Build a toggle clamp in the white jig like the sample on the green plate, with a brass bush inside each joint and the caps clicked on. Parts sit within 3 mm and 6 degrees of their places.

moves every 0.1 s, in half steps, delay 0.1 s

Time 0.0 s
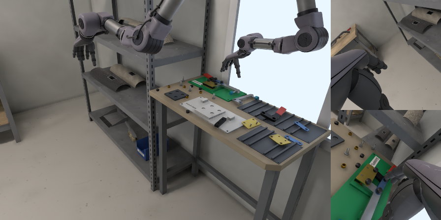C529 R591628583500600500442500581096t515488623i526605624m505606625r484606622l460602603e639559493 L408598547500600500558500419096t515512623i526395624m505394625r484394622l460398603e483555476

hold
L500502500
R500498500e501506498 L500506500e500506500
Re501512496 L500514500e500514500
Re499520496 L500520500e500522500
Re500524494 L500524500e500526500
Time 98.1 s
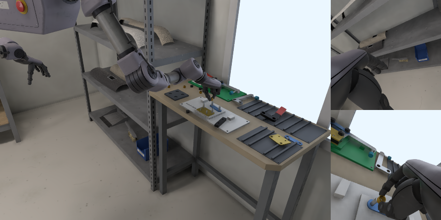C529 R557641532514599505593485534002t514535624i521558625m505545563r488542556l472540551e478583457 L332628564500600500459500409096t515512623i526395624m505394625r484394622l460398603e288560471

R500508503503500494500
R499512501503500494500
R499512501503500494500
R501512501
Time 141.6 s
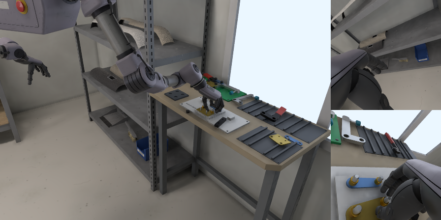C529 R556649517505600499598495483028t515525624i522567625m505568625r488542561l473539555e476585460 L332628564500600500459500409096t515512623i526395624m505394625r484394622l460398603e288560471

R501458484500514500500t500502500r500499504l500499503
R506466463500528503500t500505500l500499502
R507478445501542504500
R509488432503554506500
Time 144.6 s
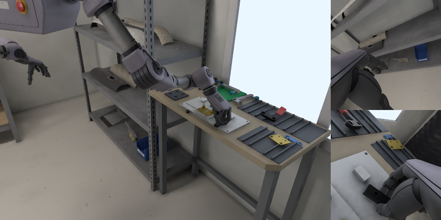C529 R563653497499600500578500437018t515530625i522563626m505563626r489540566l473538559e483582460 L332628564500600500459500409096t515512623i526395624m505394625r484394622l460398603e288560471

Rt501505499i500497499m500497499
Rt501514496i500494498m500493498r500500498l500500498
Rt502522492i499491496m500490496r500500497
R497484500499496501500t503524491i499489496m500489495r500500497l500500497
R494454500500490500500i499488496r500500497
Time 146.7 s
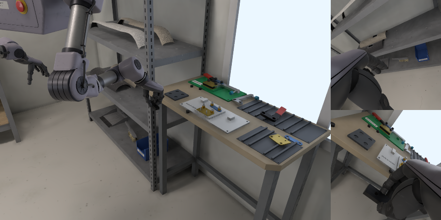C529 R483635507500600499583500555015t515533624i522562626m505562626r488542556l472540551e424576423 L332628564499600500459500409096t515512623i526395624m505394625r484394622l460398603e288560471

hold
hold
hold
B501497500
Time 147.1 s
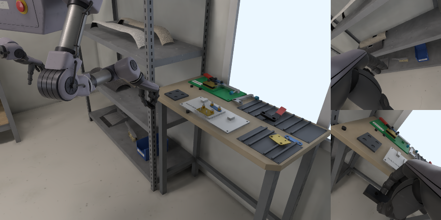C529 R480635508500600499581501559015t515533624i522562626m505562626r488542556l472540551e420575424 L332628564500600500459500409096t515512623i526395624m505394625r484394622l460398603e288560471

B506490500
B514480500
B521469499
B526460499
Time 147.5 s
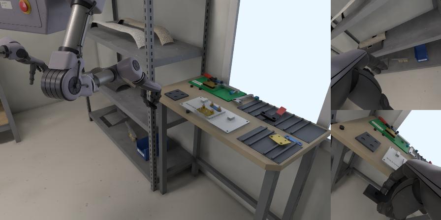C529 R486635509500600499581501558015t515533624i522562626m505562626r488542556l472540551e428575425 L338628565500600500459500409096t515512623i526395624m505394625r484394622l460398603e297560473

B531454499
B535448500
B537445499
B537446499
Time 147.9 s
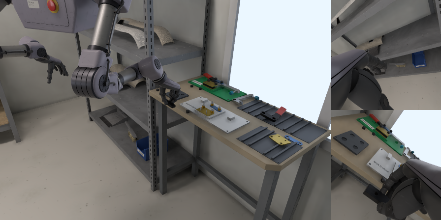C529 R507635512500600499581501558015t515533624i522562626m505562626r488542556l472540551e446575428 L359628569500600500459500409096t515512623i526395624m505394625r484394622l460398603e315560476

R499500499 B535448499
B533451499
B528458499
B523466500
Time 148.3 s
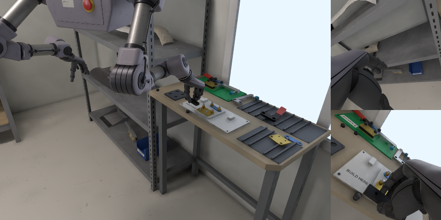C529 R536635517500600499581501558015t515533624i522562626m505562626r488542556l472540551e478575433 L389628574500600500459500409096t515512623i526395624m505394625r484394622l460398603e347560481

B516476500
B509487500
hold
hold
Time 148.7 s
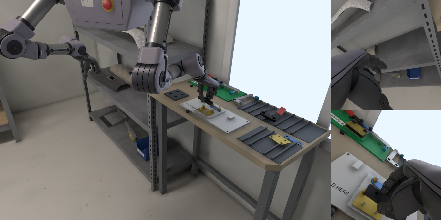C529 R547635518500600499581501558015t515533624i522562626m505562626r488542556l472540551e486575435 L400628576500600500459500409096t515512623i526395624m505394625r484394622l460398603e355560483

hold
hold
hold
hold
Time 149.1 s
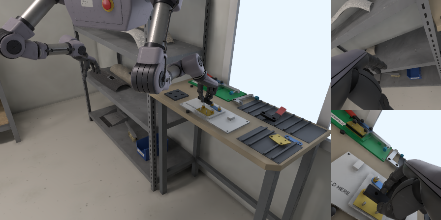C529 R546635518500600499581501558015t515533624i522562626m505562626r488542556l472540551e486575435 L399628576500600500459500409096t515512623i526395624m505394625r484394622l460398603e355560483

R497516497500498497500
R496532496500496494500
R494534497503496494500
R496522499501498496500t502521493m500487494r500501500l500501500
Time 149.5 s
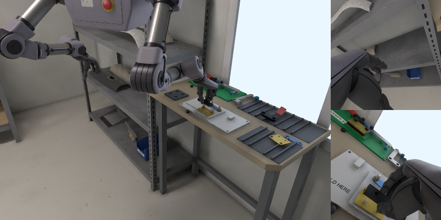C529 R546639518502600499580499560015t515533624i522562626m505562626r488542556l472540551e484575435 L399628576500600500459500409096t515512623i526395624m505394625r484394622l460398603e355560483

R499510499
R500502500
hold
hold
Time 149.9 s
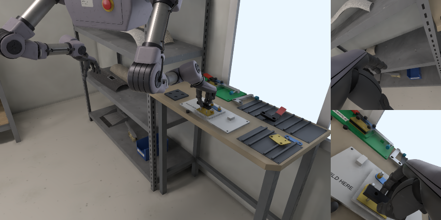C529 R546642518503600500580497560015t515532625i522562626m505561625r488543556l472540551e483575435 L399628576500600500459500409096t515512623i526395624m505394625r484394622l460398603e355560483

R500500500
R500504500
R501510501
R503512500
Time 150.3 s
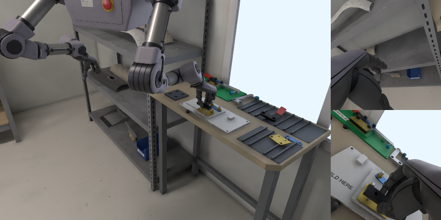C529 R546642518503600500580497560015t515532625i522562626m505561625r488543556l472540551e483575435 L399628576500600500459500409096t515512623i526395624m505394625r484394622l460398603e355560483

R503510500
R501510499
R500510500
R500508500
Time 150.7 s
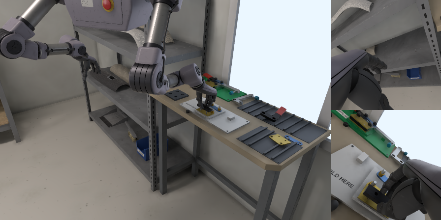C529 R546645518503600500580497560015t515532625i522562626m505561625r488543556l472540551e484576436 L399628576500600500459500409096t515512623i526395624m505394625r484394622l460398603e355560483

R500506500
R500508500
R500510500
R500510500
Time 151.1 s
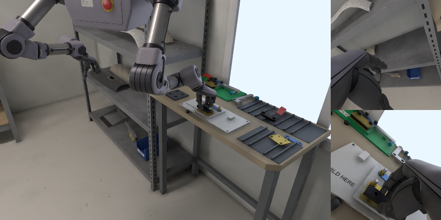C529 R546647518503600500580497560015t515532625i522562626m505561625r488543556l472540551e484576436 L399628576500600500459500409096t515512623i526395624m505394625r484394622l460398603e355560483

R500510500
R500510500
R500506500
R500502500
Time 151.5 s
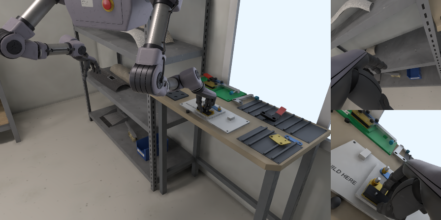C529 R546649518503600500580497560015t515532625i522562626m505561625r488543556l472540551e484577437 L399628576500600500459500409096t515512623i526395624m505394625r484394622l460398603e355560483

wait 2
Rt502520493i499490497m500489495
Rt501509498i500496499m500495498
Rt500499500i500500499m500500501
Ri500501500m500501500
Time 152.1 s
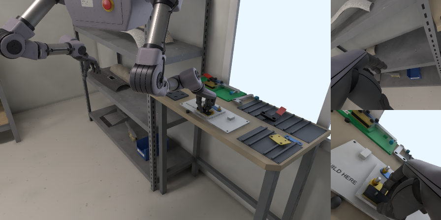C529 R546649518503600500580497560016t515531625i522562626m505562626r488543556l472540551e484577437 L399628576500600500459500409096t515512623i526395624m505394625r484394622l460398603e355560483

R500500500
Rt500500499i500501500m500501499
Rt500499500i500502500m500502500
Rt500495500i500505500m500505500r500499502l500499501
Rt500494500i501506500m500506500r500499505l500499504
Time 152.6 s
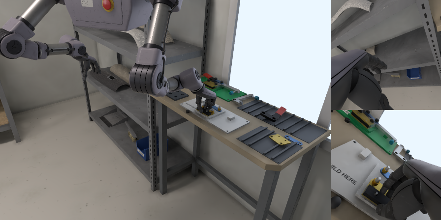C529 R546649518503600500580497560020t514529625i522564626m505564626r488543556l472540551e484577437 L399628576500600500459500409096t515512623i526395624m505394625r484394622l460398603e355560483

Rr500499505l501498505
Rt501499500i500502500r500499505l501498506
Rr500499505
Rr500499504l500500503
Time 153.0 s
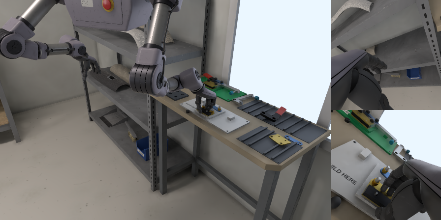C529 R546649518503600500580497560031t515524625i523570626m505570626r488541562l473538557e484577437 L399628576500600500459500409096t515512623i526395624m505394625r484394622l460398603e355560483

R501486501r500499503
R503466500500502500500l500500501
R518460499500508503500
R538468496500516503500
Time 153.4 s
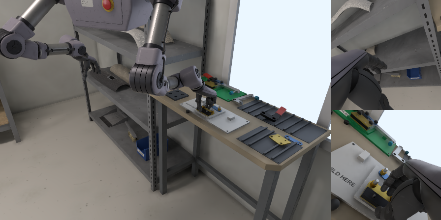C529 R546645518503600500581497559031t515524625i523570626m505570626r489540566l473538560e486576435 L399628576500600500459500409096t515512623i526395624m505394625r484394622l460398603e355560483

R568478494500526503500
R590486491499536504500
R609492490499548507500
R616498488499558507500
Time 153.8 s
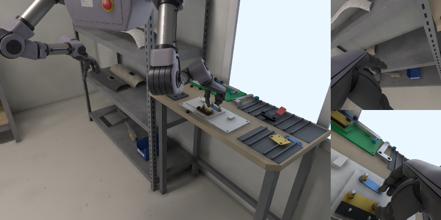C529 R561641516499600500591501540031t515524625i523570626m505570626r489540566l473538560e509576433 L399628576500600500459500409096t515512623i526395624m505394625r484394622l460398603e354560483

R620500487501564507500
R624500485501568507500
R624500485501568507500
R622500485503566506500
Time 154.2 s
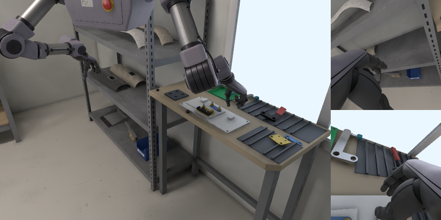C529 R587641513494600503600507495031t515524625i523570626m505570626r489540566l473538560e536573440 L399628576500600500459500409096t515512623i526395624m505394625r484394622l460398603e355560483

R622498485503566506500
R622498485503562506500
R612500487504552504500
R600500487506544503500
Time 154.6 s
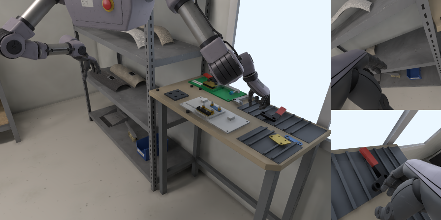C529 R609640511491599509589512456031t515524625i523570626m505570626r489540566l473538560e550571448 L399628576500600500459500409096t515512623i526395624m505394625r484394622l460398603e355560483

R579500488503534500500
R561500493501524499500
R534502497500512500500
hold
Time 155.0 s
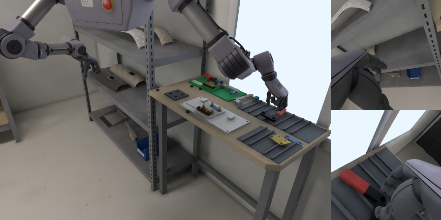C529 R628640509493599514574515434031t515524625i523570626m505570626r489540566l473538560e558571459 L399628576500600500459500409096t515512623i526395624m505394625r484394622l460398603e355560483

hold
hold
hold
hold
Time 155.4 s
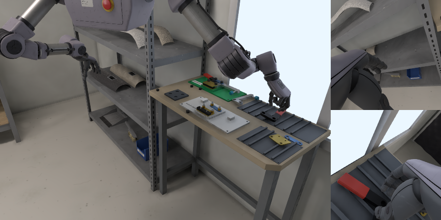C529 R628641509493599514574514434031t515524625i523570626m505570626r489540566l473538560e558571459 L399628576500600500459500409096t515512623i526395624m505394625r484394622l460398603e355560483

R511518503t500498500i500501500m500501500
R520538506t500496500i500504500m500504500
R517548508503500500500
R509546506i500502500
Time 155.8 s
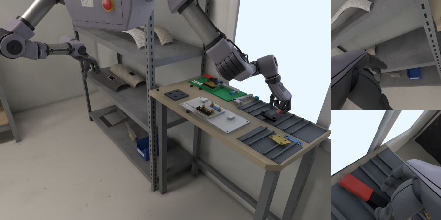C529 R631646510492599514574515434036t515522625i523572626m505572626r489540566l473538560e557574463 L399628576500600500459500409096t515512623i526395624m505394625r484394622l460398603e355560483

R504538501
R500528503
R500514503
hold
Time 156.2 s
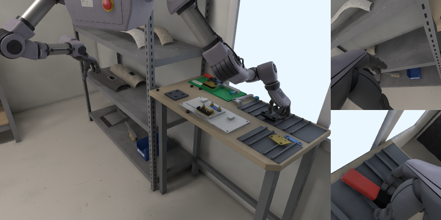C529 R631653511493599515574515434038t515521625i523573626m505572625r489540566l473538560e554578470 L399628576500600500459500409096t515512623i526395624m505394625r484394622l460398603e355560483

hold
Rt500503500i500497500m500499500
Rt500507500i499494500m500495500
Ri499494500
Rt500506500i500499500m500501500
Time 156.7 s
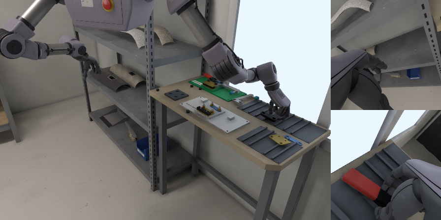C529 R632653510493599515574515434030t515525625i523570626m505570625r489540566l473538560e554578470 L399628576500600500459500409096t515512623i526395624m505394625r484394622l460398603e355560483

Rt500502500m500502500
Rt500507498i500494499m500496499l500500499
Rt501517494i499488497m500490497r500500497l500500498
Rt502526490i499484495m500486495l500500497
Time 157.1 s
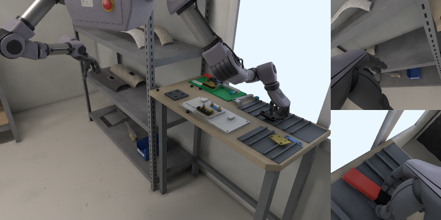C529 R631653511493599515574515434023t515528624i522566625m505566624r489540565l473538559e554578470 L399628576500600500459500409096t515512623i526395624m505394625r484394622l460398603e355560483

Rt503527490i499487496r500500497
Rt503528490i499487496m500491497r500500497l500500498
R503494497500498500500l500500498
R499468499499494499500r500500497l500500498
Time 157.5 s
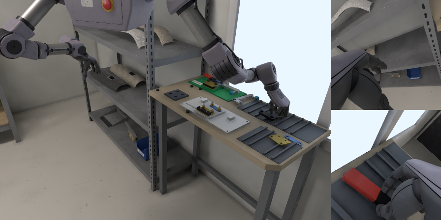C529 R631653511492599515574516434020t515530624i522565625m505564624r489540561l473538556e554578470 L399628576500600500459500409096t515512623i526395624m505394625r484394622l460398603e355560483

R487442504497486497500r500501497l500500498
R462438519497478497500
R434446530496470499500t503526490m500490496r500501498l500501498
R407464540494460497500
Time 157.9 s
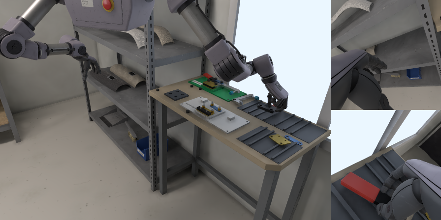C529 R623641514493599511583512446020t515531624i522565625m505565624r488541558l473538553e554574459 L399628576500600500459500409096t515512623i526395624m505394625r484394622l460398603e355560483

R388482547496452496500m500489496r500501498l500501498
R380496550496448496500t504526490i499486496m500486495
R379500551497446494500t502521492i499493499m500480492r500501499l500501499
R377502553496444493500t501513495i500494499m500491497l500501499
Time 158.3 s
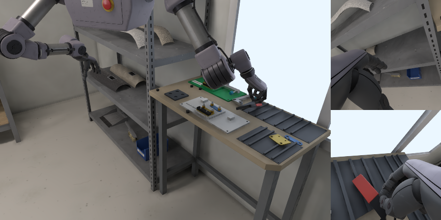C529 R599639524495600505598506479000t516547619i521556623m505553620r488542556l472539551e538581454 L399628576500600500459500409096t515512623i526395624m505394625r484394622l460398603e355560483

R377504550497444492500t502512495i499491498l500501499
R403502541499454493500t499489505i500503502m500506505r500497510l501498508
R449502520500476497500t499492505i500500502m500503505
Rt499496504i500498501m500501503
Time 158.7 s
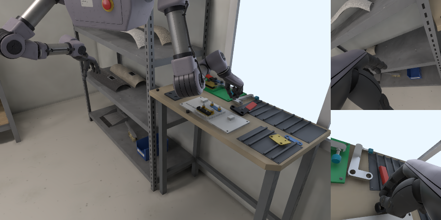C529 R580639531499600502600501509000t516543622i521557625m505555624r489540561l473538555e519589455 L398628576499600500459500409096t515512623i526395624m505394625r484394622l460398603e355560483

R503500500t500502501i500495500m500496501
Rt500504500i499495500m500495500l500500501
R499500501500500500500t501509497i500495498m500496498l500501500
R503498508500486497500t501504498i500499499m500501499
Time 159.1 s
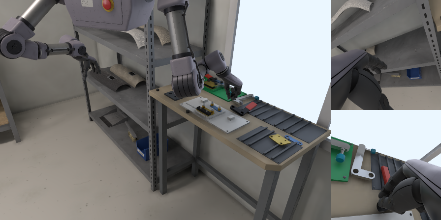C529 R580639531498600502600501510000t515542625i521553626m505552625r489540566l473538559e518589455 L399628576500600500459500409096t515512623i526395624m505394625r484394622l460398603e355560483

R507496518500466494500t500492500i501510500m500511500l500500499
R509496525499446493500t500479501i501515501m500519501l500499500
R510496530500434492500t500478501i502517500m500518501
R510496530504426490500t500486500i501512500m500511500l500500501
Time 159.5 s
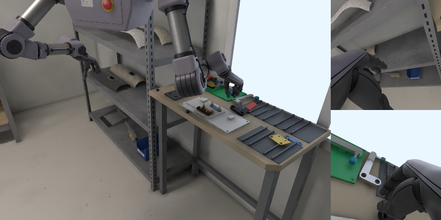C529 R582638536502600501593498537021t515530625i522565626m505566625r489540566l473537559e520587453 L399628576500600500459500409096t515512623i526395624m505394625r484394622l460398603e355560483

R510496527506424491500
R510498524506424491500i500502500
R509498525508422491500
R510498524510422493500
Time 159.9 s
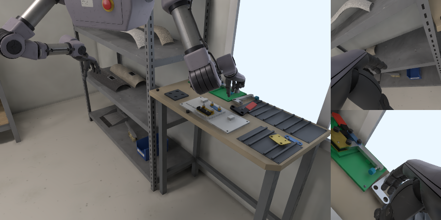C529 R584638543507599508553489584038t515521625i523573626m505573625r489540566l473538560e536577444 L399628576500600500459500409096t515512623i526395624m505394625r484394622l460398603e355560483

R511498523510424496500
R511498523510428496500
R511498523510434499500
R511500520508438500500
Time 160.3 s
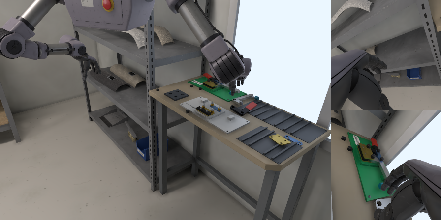C529 R586638547504598517503482598038t515520625i523573626m505573625r489540566l473538560e552567446 L399628576500600500459500409096t515512623i526395624m505394625r484394622l460398603e355560483

R513498521508438500500
R513496524510436501500
R511496528511434503500
R511496531510432504500
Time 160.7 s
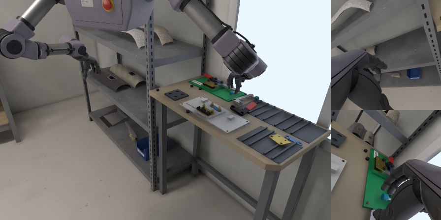C529 R589638552495597524459476588038t515520625i523573626m505573625r489540566l473538560e562566458 L399628576500600500459500409096t515512623i526395624m505394625r484394622l460398603e355560483

R510496530509440506500
R509498528507450504500
R504500518504468504500
hold
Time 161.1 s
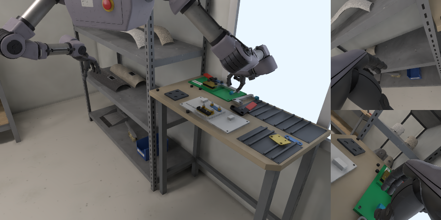C529 R590637558484595526432470567038t515520625i523573626m505573625r489540566l473538560e563572477 L399628576500600500459500409096t515512623i526395624m505394625r484394622l460398603e355560483

R500500500
hold
hold
hold
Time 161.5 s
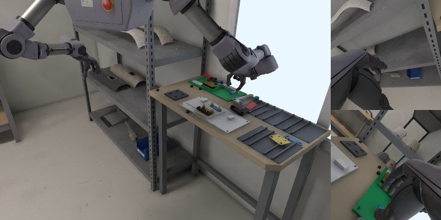C529 R590637558483595526432470567038t515520625i523573626m505573625r489540566l473538560e563572478 L399628576500600500459500409096t515512623i526395624m505394625r484394622l460398603e355560483

B498498500
B492492500
B481481499
B471471499
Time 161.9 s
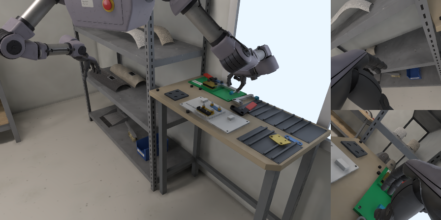C529 R591637556483595526432470567038t515520625i523573626m505573625r489540566l473538560e564572477 L400628574500600500459500409096t515512623i526395624m505394625r484394622l460398603e355560481

R503500492 B463463499
B459459499
B459458499
B463462499
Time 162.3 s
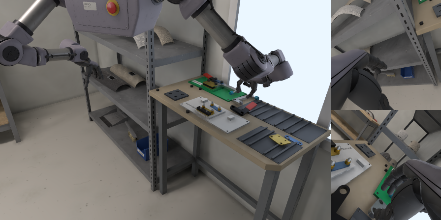C529 R600637531483595525432470567038t515520625i523573626m505573625r489540566l473538560e573572451 L409628549500600500458500409096t515512623i526395624m505394625r484394622l460398603e364560457

B470470500
B480480500
B492492500
hold
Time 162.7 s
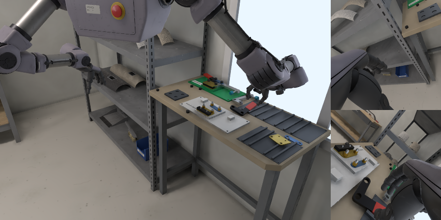C529 R605637518483595525432470567038t515520625i523573626m505573625r489540566l473538560e578572439 L414628536500600500458500409096t515512623i526395624m505394625r484394622l460398603e369560444

hold
hold
hold
hold
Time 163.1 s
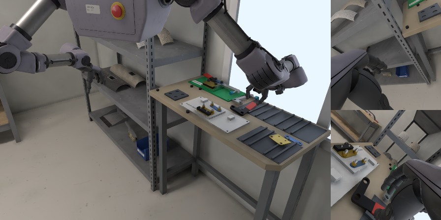C529 R605637519483595525432470567038t515520625i523573626m505573625r489540566l473538560e577572440 L413628538500600500458500409096t515512623i526395624m505394625r484394622l460398603e369560445

hold
R489516506499500499500
R479534510497498497500
R470546516496498496500
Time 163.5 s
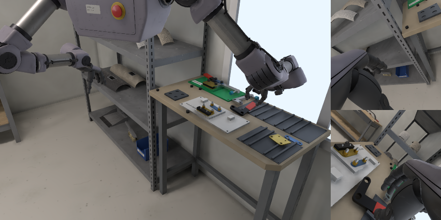C529 R602641520484596524431471567038t515520625i523573626m505573625r489540566l473538560e575575441 L414628538500600500458500409096t515512623i526395624m505394625r484394622l460398603e369560445

R473548516494498494500
R479548513494498494500
R487542510
R494532506499500499500
